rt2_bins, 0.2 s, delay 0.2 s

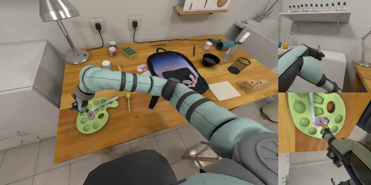R 442 180 121, 34 88 -33, -63 -5 -78, 0, tips 59 77 68, 19 41 54, 4 37 45. L 341 450 118, 74 -52 -43, -67 -62 -41, 81, tips 13 10 103, 18 -89 104, 3 -89 105. Base. Head -17 44. Camera 182 -22 522, 52 -21 -83, -29 -96 7

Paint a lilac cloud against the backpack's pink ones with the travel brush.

0 131 104 139 127 128 119 255 128 128 128 128 128 127 128 129 128 128 128 128 128 128 128 0 128 128 128 128 128 128 128 128 128 128 128 128 128 128
